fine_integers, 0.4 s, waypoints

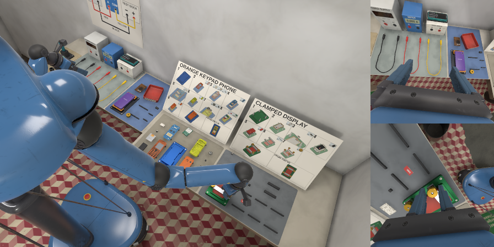R 379 -628 858, 0 0 -100, -90 44 0, 32. L 452 329 1029, 64 -7 -77, -11 -99 0, 94. Base. Camera -91 -599 1879, 54 27 -80, 54 -84 8
37941,-62831,85836,16556,-26687,26,3179,45190,32858,102866,29104,-1583,10615,9400,0,0,0

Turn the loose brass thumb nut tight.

37894,-62790,85813,25544,-18278,12,1179,45187,32864,102863,29104,-1583,10614,9400,-1,39,2
